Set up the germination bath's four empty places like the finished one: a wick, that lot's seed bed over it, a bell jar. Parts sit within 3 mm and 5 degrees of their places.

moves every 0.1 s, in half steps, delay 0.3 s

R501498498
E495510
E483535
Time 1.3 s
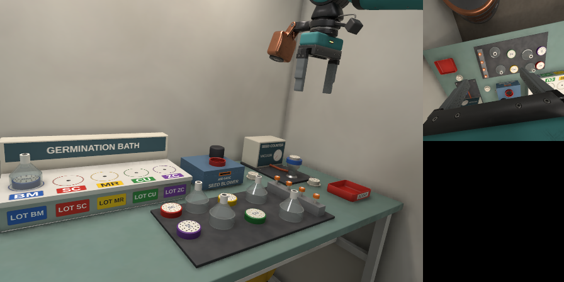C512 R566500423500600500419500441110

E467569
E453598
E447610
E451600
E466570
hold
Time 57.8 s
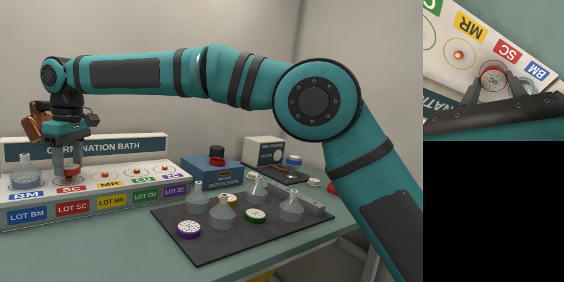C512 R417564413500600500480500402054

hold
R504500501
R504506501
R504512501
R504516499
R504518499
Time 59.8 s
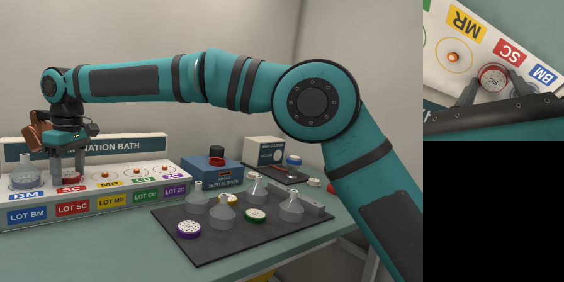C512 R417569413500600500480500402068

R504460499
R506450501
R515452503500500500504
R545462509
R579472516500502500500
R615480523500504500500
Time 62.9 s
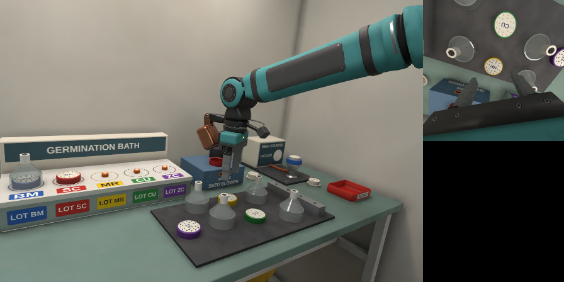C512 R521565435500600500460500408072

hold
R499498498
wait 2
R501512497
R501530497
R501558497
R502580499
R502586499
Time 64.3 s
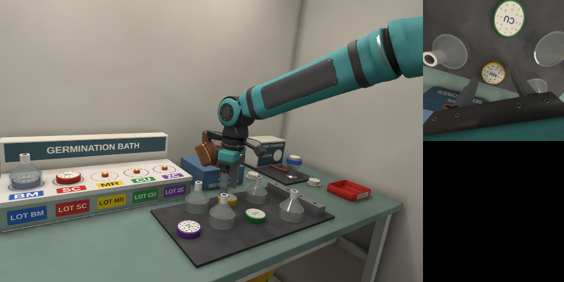C512 R521579435500600500460500408072

hold
R502498499500500500478
hold
hold
hold
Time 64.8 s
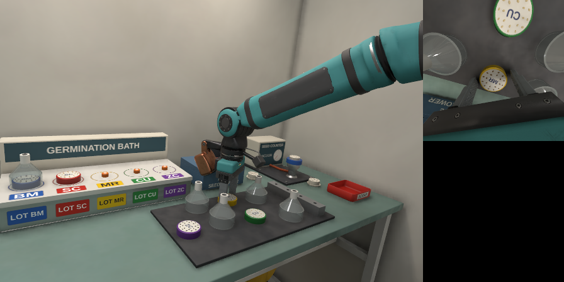C512 R521584435500600500460500408072

hold
R501498497500500500494
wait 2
R500476500
R497452499
R486414497
R470388496
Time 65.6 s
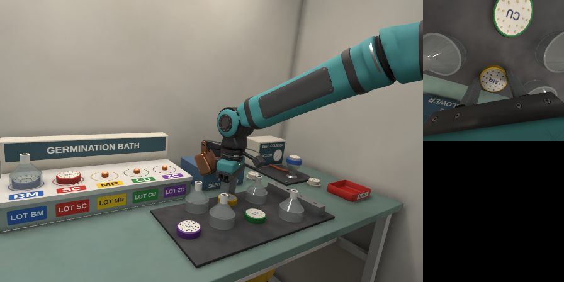C512 R521584435500600500460500408054

R438382492500498500500
R408396490500496500500
R381426486500494500500
R363454484500492500500
R353474481500492500500
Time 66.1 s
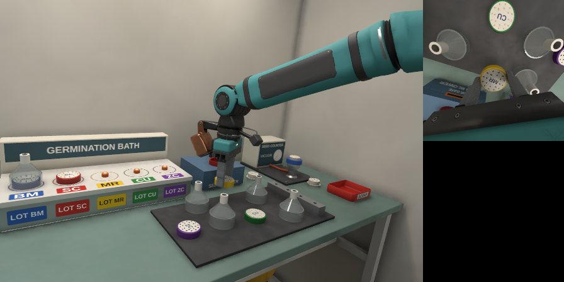C512 R516568434500600500461500408054

R348486482501490502500
R348492480501490502500
R347494481501490502500
R348494480499490503500
R347494481498490501500
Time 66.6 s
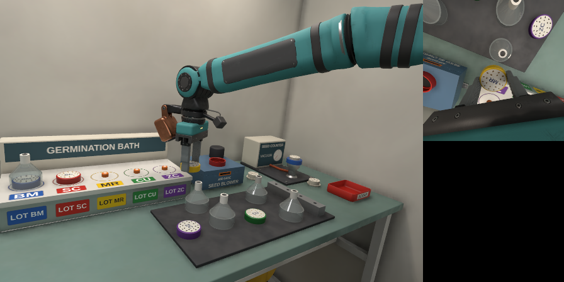C512 R486560431501600500466500406054

R349494483498490501500
R350496483500490500500
R351500482
R360504482501494502500
R384512486
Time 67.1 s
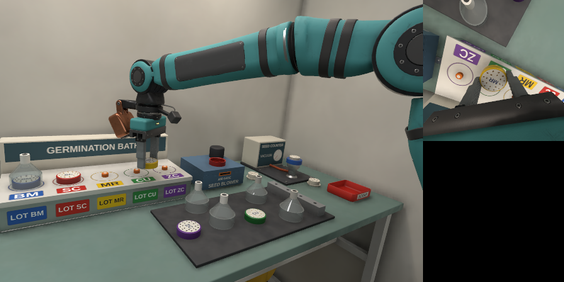C512 R460559428501600500472500404054

R418520489
R453522494
R479518497
R494512500
hold
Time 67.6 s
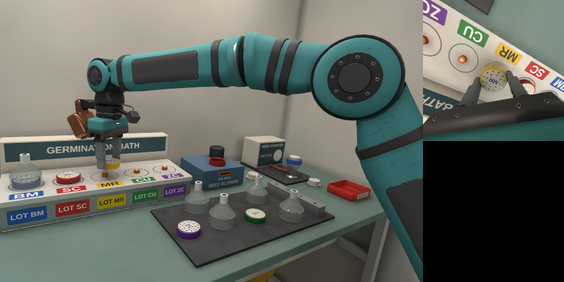C512 R437562425501600500475500403054

hold
hold
R504496499
hold
hold
hold
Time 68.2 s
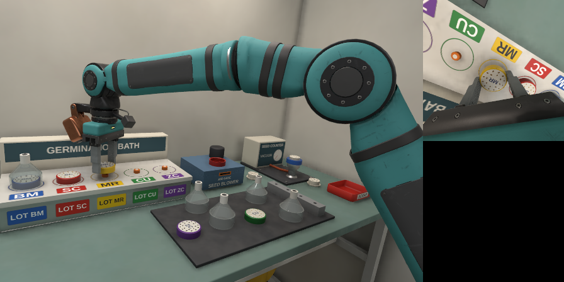C512 R435564425500600500475500403054

hold
R504496501
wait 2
R504500499
R504506499500502500500
R504512499
R502516499
R502518499
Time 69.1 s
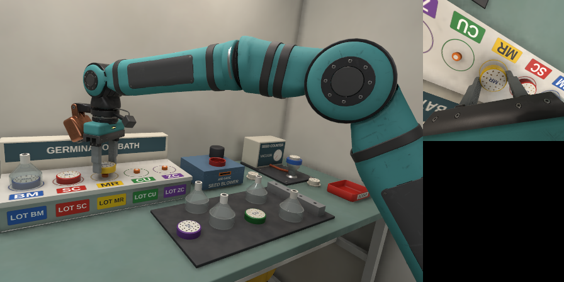C512 R435564425500600500475500403054

R502516499
R502510499
hold
hold
hold
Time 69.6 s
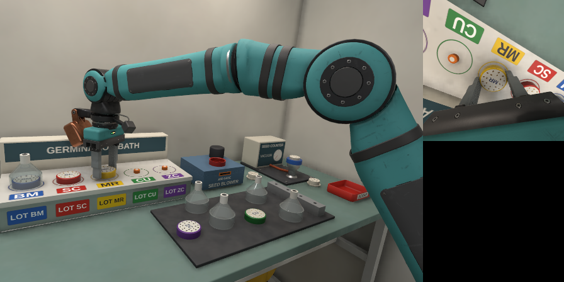C512 R435568425500600500474500403054

hold
R504498499500500500513
hold
hold
R502496499
R502486501
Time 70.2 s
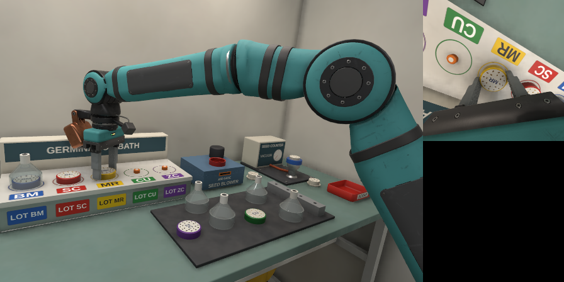C512 R435569425500600500474500403065

R502468501
R504456501
R506450498
R526456497500500500505
R560466492
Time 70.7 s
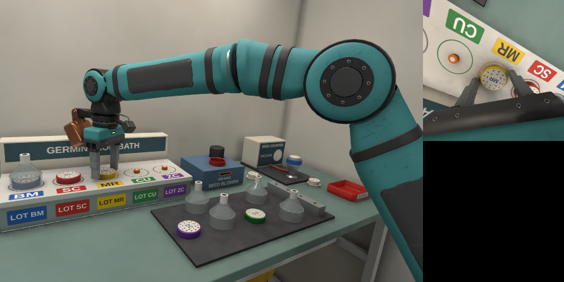C512 R435566425500600500474500403067

R596478489
R626482485501498502500
R642488483
R649492483500496500500
R653494483
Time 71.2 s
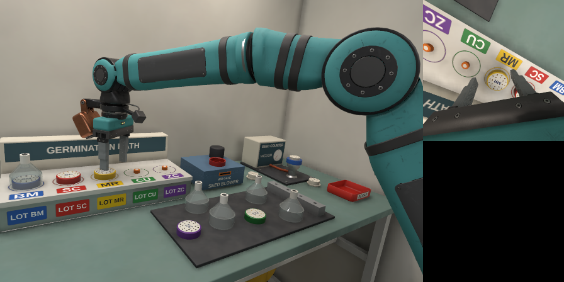C512 R444560424500600500474500403072

R653496483500496500500
R654496482
R652496481500496500500
R652496482
R652498482500496498500
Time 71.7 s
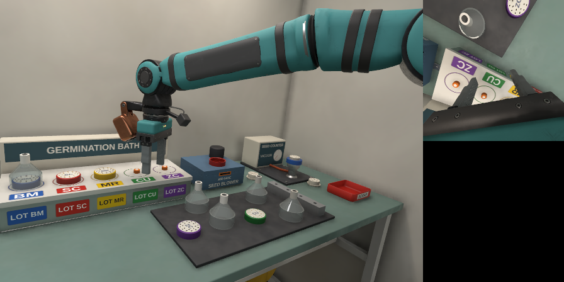C512 R471559421500600500476500403072

R654498483
R654496481500496500500
R654496482500496500500
R651498481
R650502482
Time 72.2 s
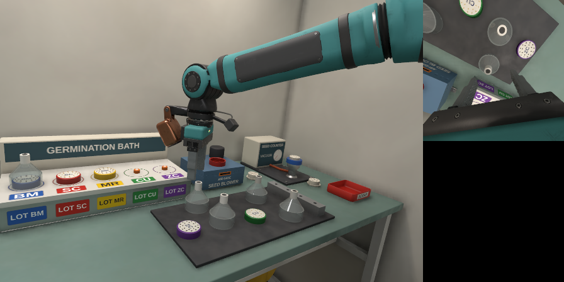C512 R500559418500600500478500402072

R645508482
R627514484
R598520488
R564524493
R534522495
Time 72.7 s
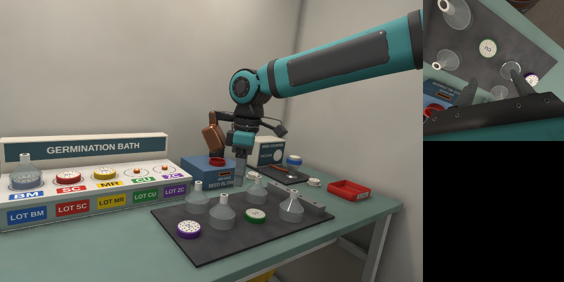C512 R528560415499600500480499402072

R516518497
hold
hold
hold
hold
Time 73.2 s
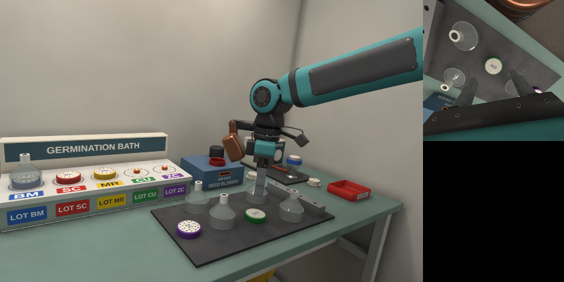C512 R538564413500600500480500402072

hold
hold
R500498500
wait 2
R500514498
R500532498
R502560498500498500500
R502580498
R502586498
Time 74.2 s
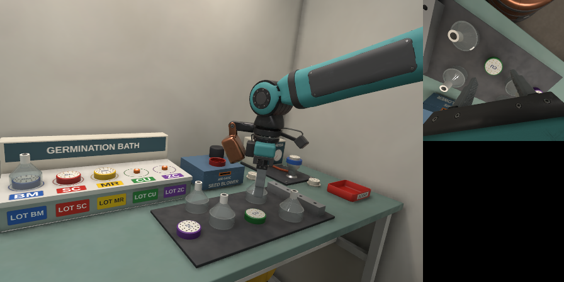C512 R538566413500600500480500402072

R502580498
R502560498
R502540500
R502522500
hold
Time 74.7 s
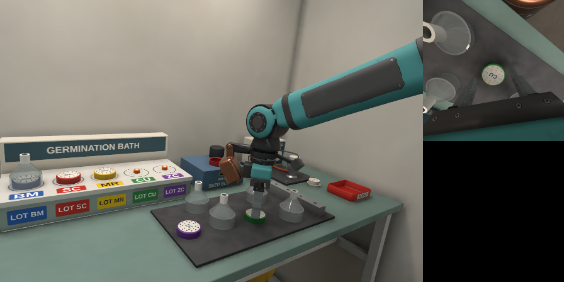C512 R538580413500600500481500402072

hold
R502498498500500500478
hold
hold
hold
